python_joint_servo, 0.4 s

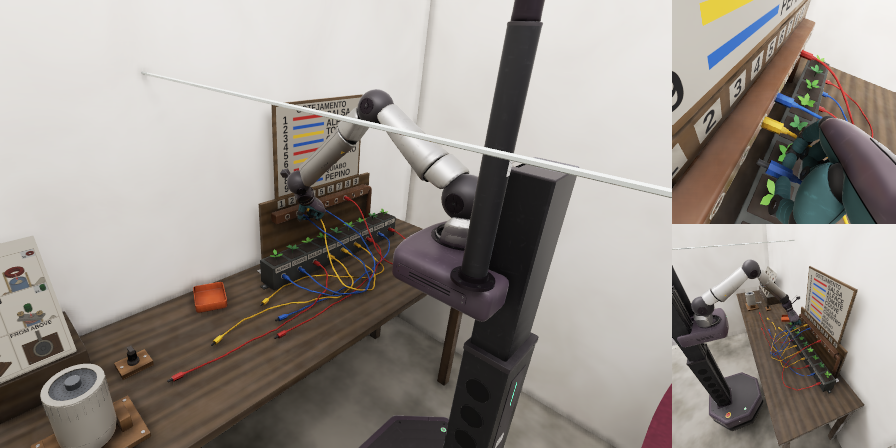R joints 1 61 16 78 108 -53 -25, 679 -19 202, 35 5 -93, 0 -100 -6, 1, tips 18 35 105, 19 58 107, 6 45 63, -10 43 56, -22 42 51. Torso joints 830. Base. Camera -361 864 834, 64 -64 -43, -70 -72 3
arm.servo_j([0.020, 1.071, 0.276, 1.361, 1.893, -0.920, -0.436])
arm.gripper.move(0.001)
arm.move_thumb(0.018, 0.035, 0.105)
arm.move_index(0.019, 0.058, 0.107)
arm.move_middle(0.006, 0.045, 0.063)
arm.move_ring(-0.010, 0.043, 0.056)
arm.move_little(-0.022, 0.042, 0.051)
torso.move(0.830)
base.move(0.000, 0.000, 0.000)

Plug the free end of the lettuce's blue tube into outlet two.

arm.servo_j([0.045, 1.130, 0.331, 1.204, 1.986, -1.024, -0.640])
arm.gripper.move(0.000)
arm.move_thumb(0.020, 0.055, 0.093)
arm.move_index(0.023, 0.038, 0.093)
arm.move_middle(0.006, 0.044, 0.063)
arm.move_ring(-0.010, 0.043, 0.055)
arm.move_little(-0.021, 0.041, 0.051)
